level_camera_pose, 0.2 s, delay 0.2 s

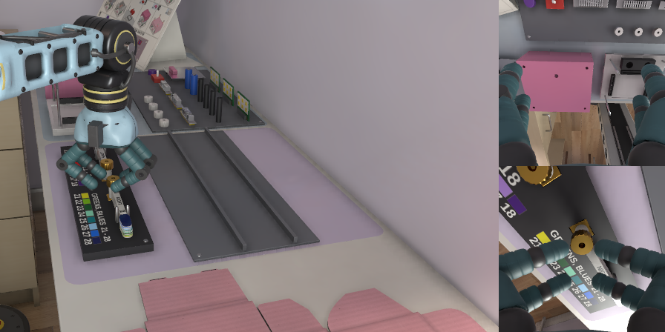R -179 402 730, 0 100 0, 99 0 -12, 20, tips 19 -18 109, 19 18 109, -19 17 109, -19 -18 109. L -259 192 1292, 0 100 0, 38 0 -92, 112, tips 19 66 131, 19 -66 131, -19 -66 131, -19 66 131. Base. Camera 1216, 3 43 90, 100 -8 0
R455601433500600500599500488020t500500500i500500500m500500500r500500500 L435548573500600500538500408112t500500500i500500500m500500500r500500500 B500500500

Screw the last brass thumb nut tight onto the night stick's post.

R460600435500600499556500583020m500500499
